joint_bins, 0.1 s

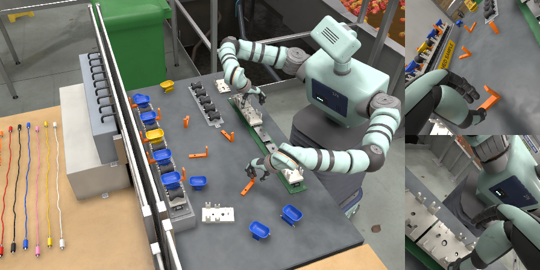R joints 104 72 -68 106 -86 129 37, 420 -190 951, -1 0 -100, -95 31 0, 71, tips 13 -4 104, 17 80 105, 3 80 105. L joints 100 49 -60 63 135 -86 -14, 671 114 926, -1 0 -100, -30 96 0, 18, tips 13 -24 103, 17 -53 104, 3 -57 104. Torso joints 121. Base. Camera 1312 670 1904, -43 -59 -68, -80 60 -2

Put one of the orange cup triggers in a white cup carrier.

129 141 125 131 124 137 113 219 128 129 128 128 128 128 128 128 128 128 128 128 128 128 128 128 63 127 139 131 128 121 129 128 125 129 128 128 128 128
